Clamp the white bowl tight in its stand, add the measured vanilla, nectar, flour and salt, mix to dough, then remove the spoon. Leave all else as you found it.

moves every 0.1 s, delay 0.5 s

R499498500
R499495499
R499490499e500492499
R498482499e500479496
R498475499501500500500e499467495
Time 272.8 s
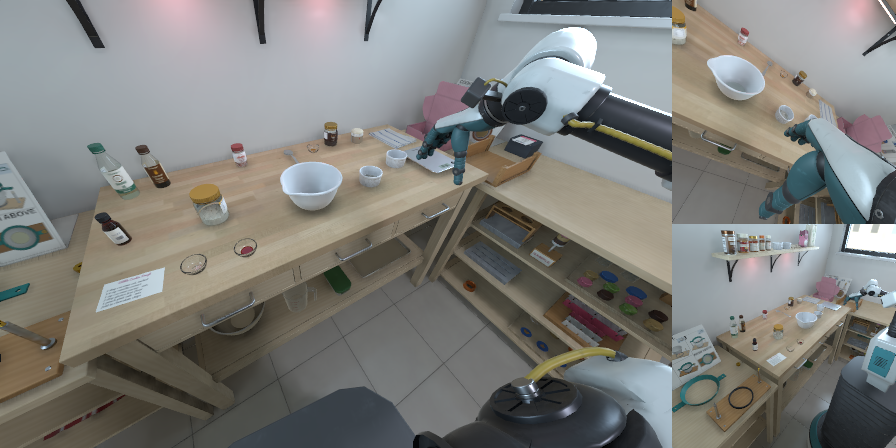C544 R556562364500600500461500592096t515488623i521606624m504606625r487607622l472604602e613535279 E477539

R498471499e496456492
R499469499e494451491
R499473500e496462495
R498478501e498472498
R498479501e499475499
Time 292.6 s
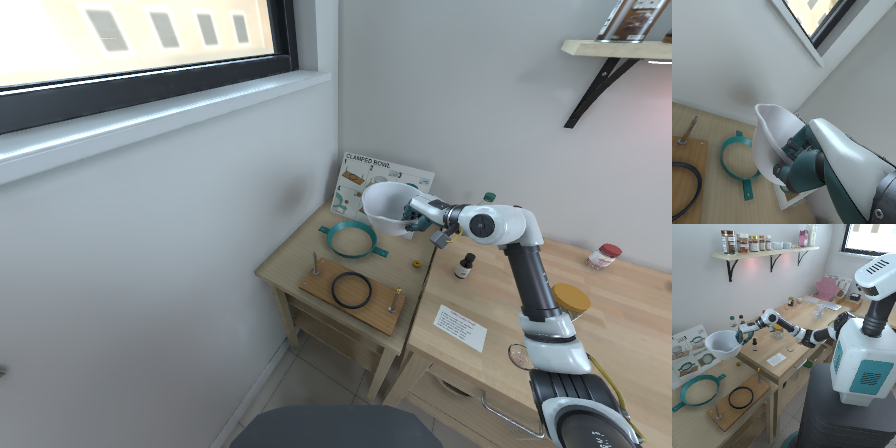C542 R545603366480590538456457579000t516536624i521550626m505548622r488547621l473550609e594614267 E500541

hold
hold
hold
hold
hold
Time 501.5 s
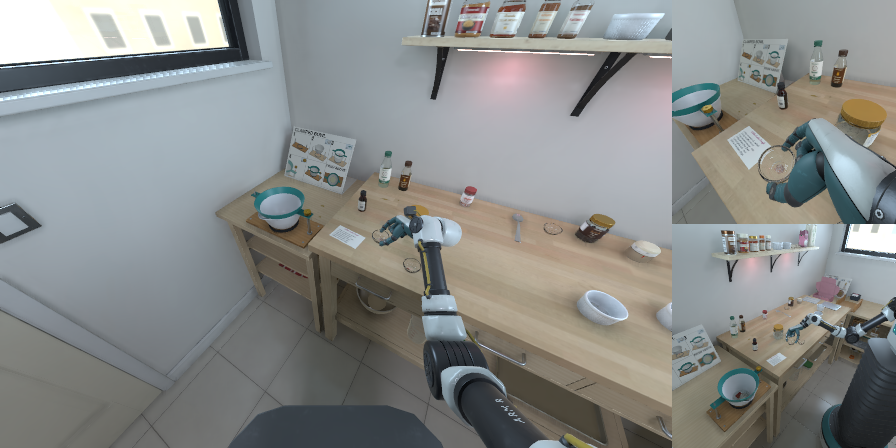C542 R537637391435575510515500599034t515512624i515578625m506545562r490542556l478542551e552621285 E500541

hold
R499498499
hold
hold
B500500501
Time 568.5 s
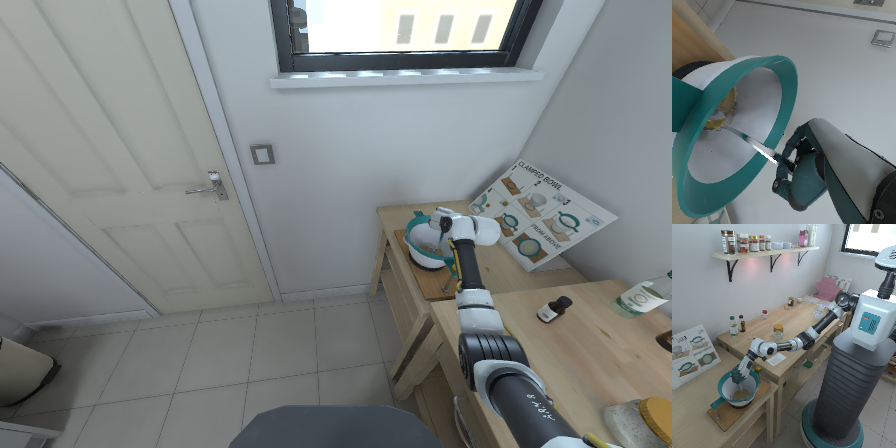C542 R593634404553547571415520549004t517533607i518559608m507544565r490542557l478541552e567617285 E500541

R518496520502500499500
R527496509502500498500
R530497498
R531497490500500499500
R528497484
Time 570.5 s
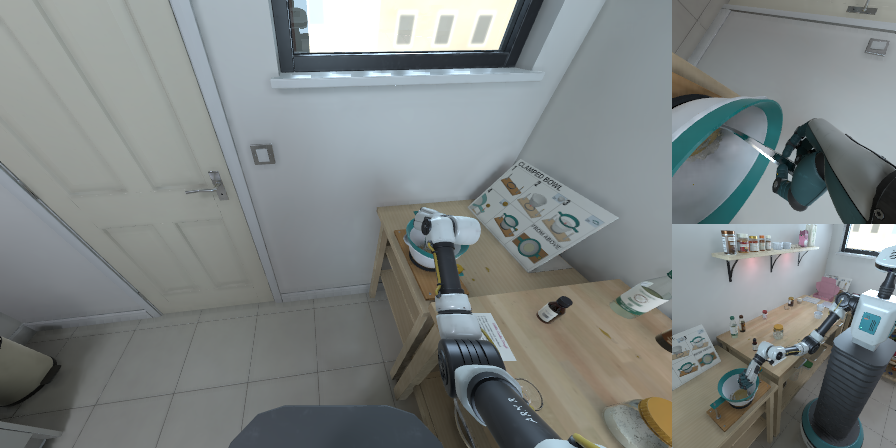C542 R580634405551550570415519549004t517533607i518559608m507544565r490542557l478541552e558619286 E500541

R537495495501500498500
R530497482
R521499471498500499500
R509500464
R497500462497500500500
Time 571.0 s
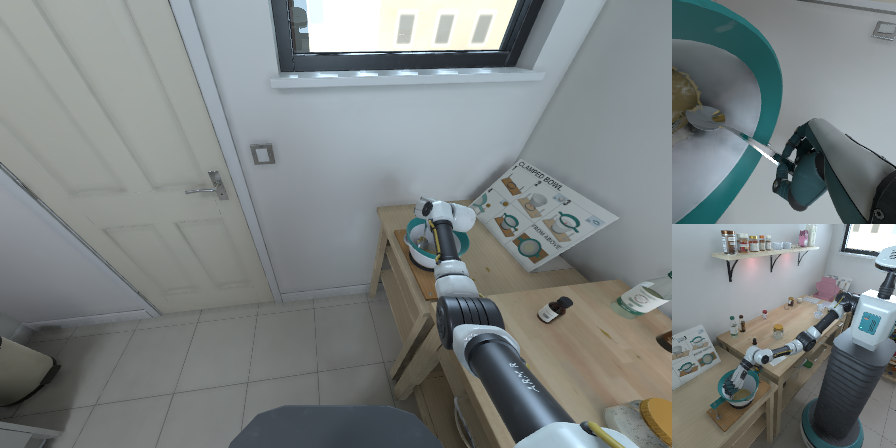C542 R587634421552546572415518550004t517533607i518559608m507544565r490542557l478541552e559604300 E500541

R484501463497500501500
R474498469497500501500t499502499
R466497479498500501500
R462496490498500501500
R463497503499501502500
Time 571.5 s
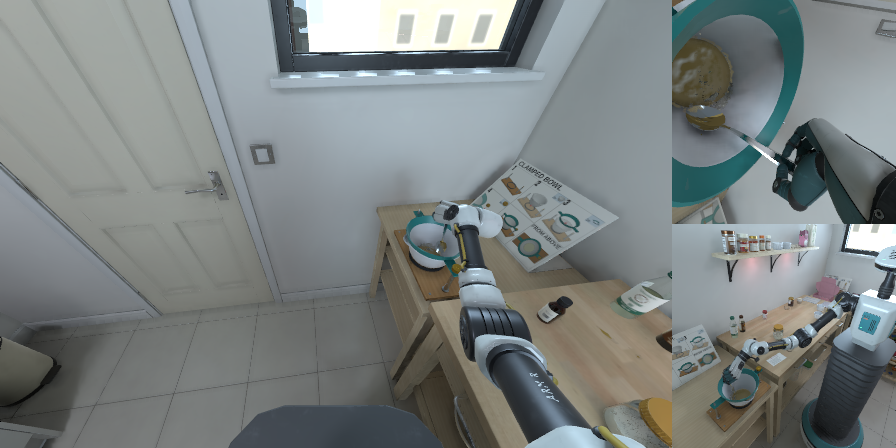C542 R601634412553545572415520550004t517533607i518559608m507544565r490542557l478541552e569609292 E500541

R467498515
R477499526502500501500
R487499533503500500500
R502499536503500500500
R513497535503500499500
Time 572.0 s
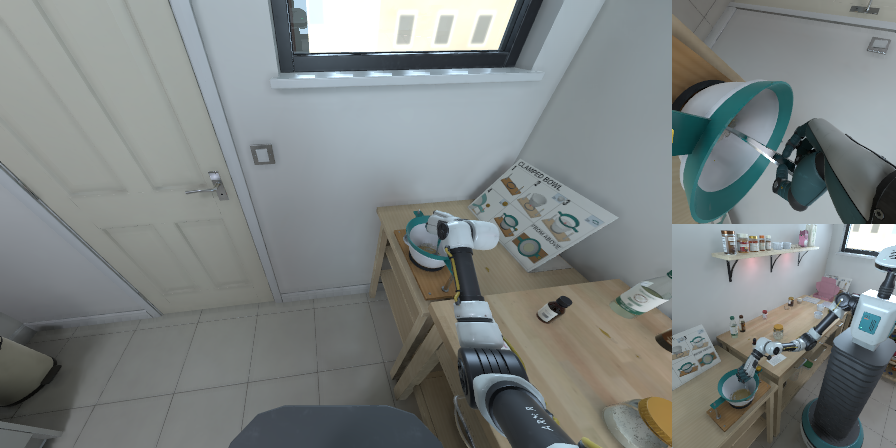C542 R588634399552549570415521549004t517532607i518559608m507544565r490542557l478541552e565621281 E500541

R526496529503500499500
R533495520503500498500
R537494507
R535495494501499498500
R524498477499499499500
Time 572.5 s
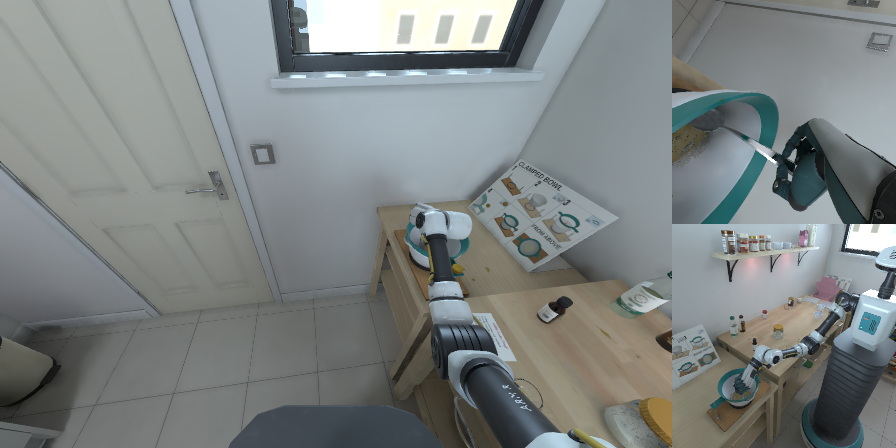C542 R579635412552548571415518550004t517532607i518559608m507544565r490542557l478541552e556615292 E500541

R512501463498500499500
R498501459497500500500
R489499464497500500500
R478498476498500501500
R471500486498501501500
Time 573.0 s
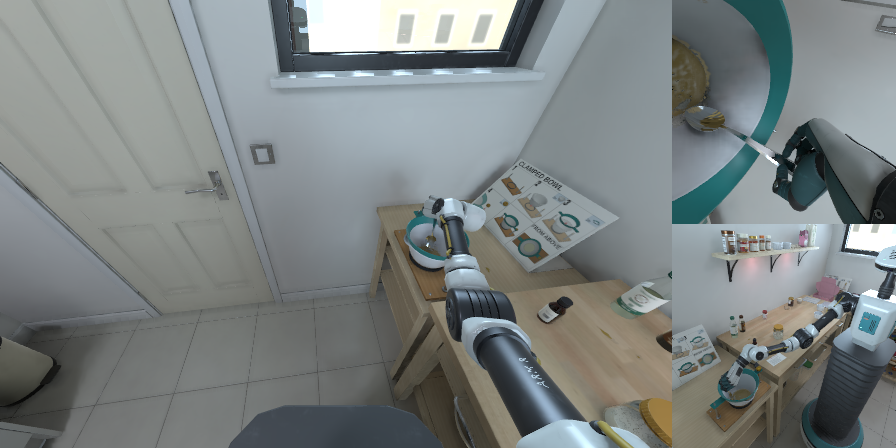C542 R595633421553544573415518550004t517532607i518559608m507544565r490542557l478541552e563602300 E500541

R468499499499501502500
R470498511
R479497521501500501500
R490497527502500500500
R504497527503500500500
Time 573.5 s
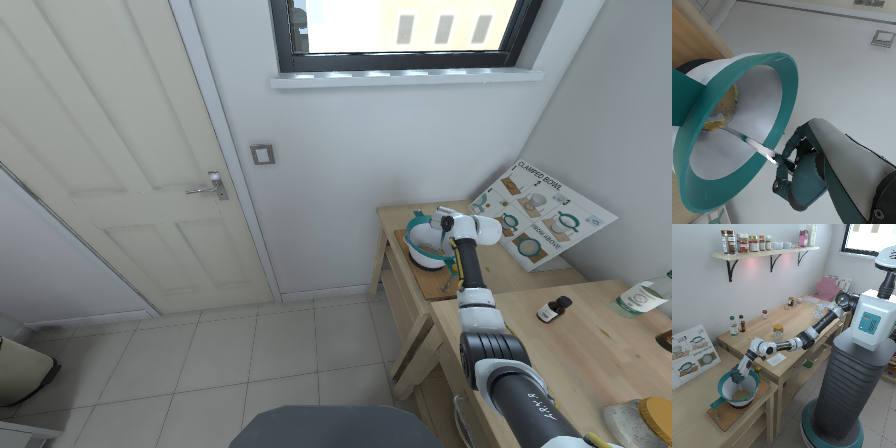C542 R594634405552547571415520549004t517532607i518558608m507544565r490542557l478541552e567617286 E500541

R516497522503500499500
R526497511
R530497500501499498500
R523497485500499499500
R512498474499500499500
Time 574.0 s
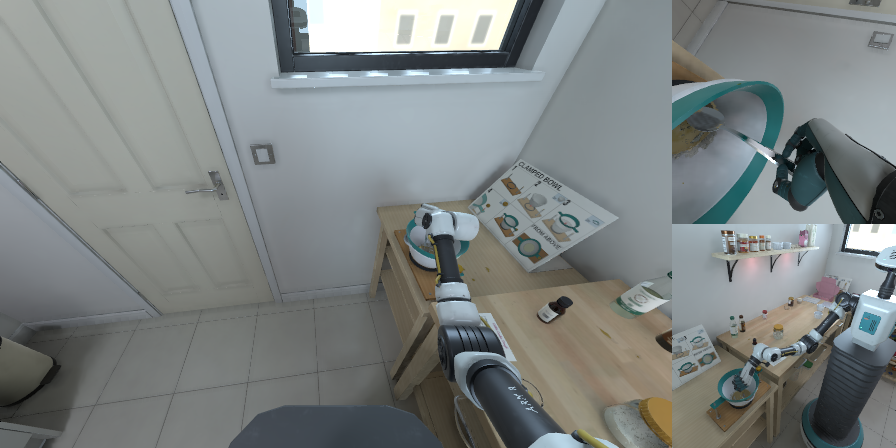C542 R583635411552548571415519550004t517532607i518558608m507544565r490542557l478541552e559615291 E500541

R498498472498500500500
R488498477498500500500
R488498486
R493499494t500503498
hold
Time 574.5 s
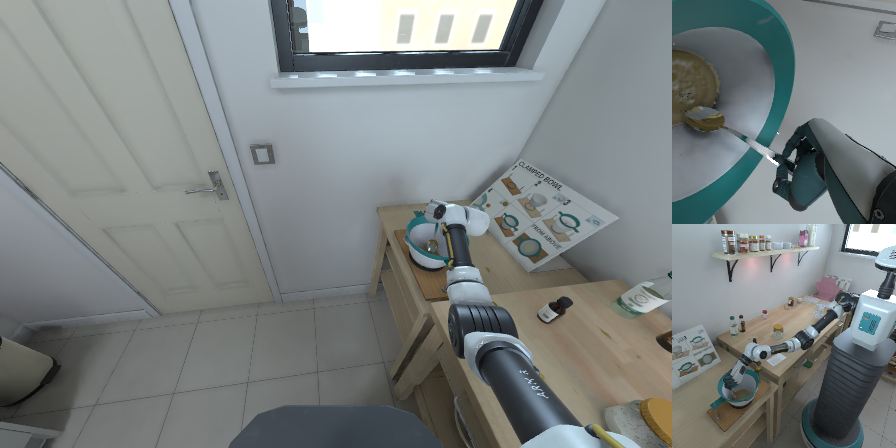C542 R594634415552546572415519550004t517532607i518558608m507544565r490542557l478541552e564609295 E500541

hold
hold
hold
R489498500500500501500
R481498502
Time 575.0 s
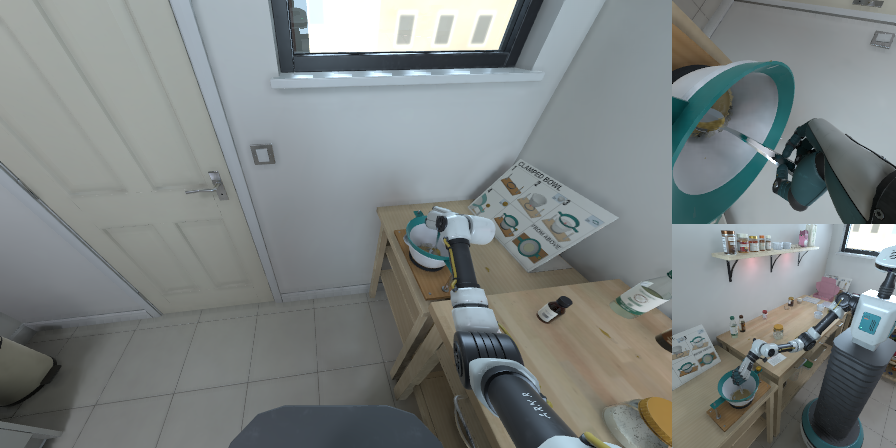C542 R592634406552547571415520549004t517532607i518559608m507544565r490542557l478541552e566616287 E500541

R480498508
R487497515
R497497518501500500500
R507497516502500500500
R516498508
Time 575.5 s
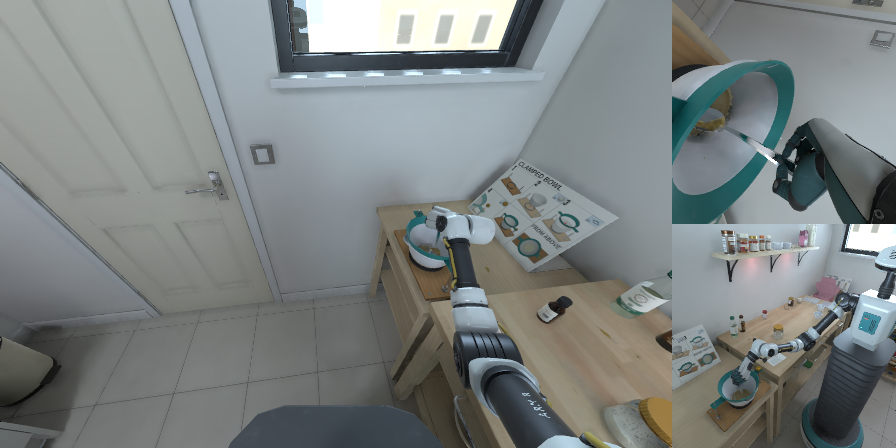C542 R591634406552548571415520549004t517532607i518559608m507544565r490542557l478541552e565617287 E500541

R520498499501500499500
R521497489500500498500
R518498481
R504498476498500500500
R488499475
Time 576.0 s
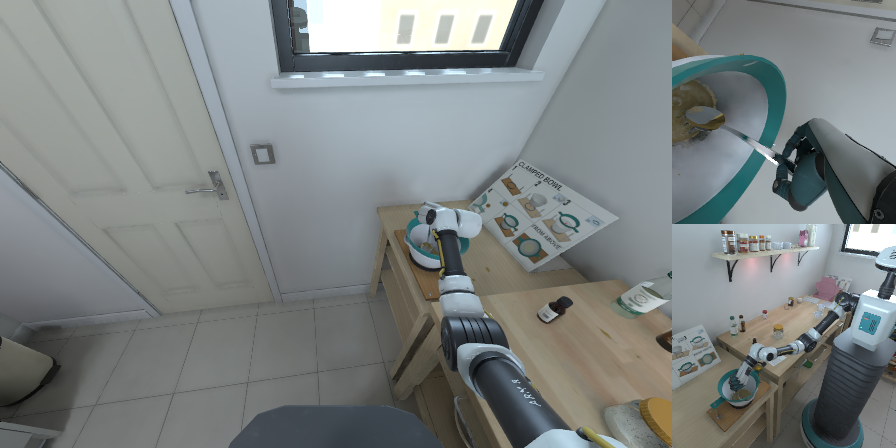C542 R587634414552547571415519550004t517532607i518559608m507544565r490542557l478541552e561612293 E500541

R474498485498500501500
R469499497499500501500
R472497513500500501500
R481498523501500501500
R497497527502500500500
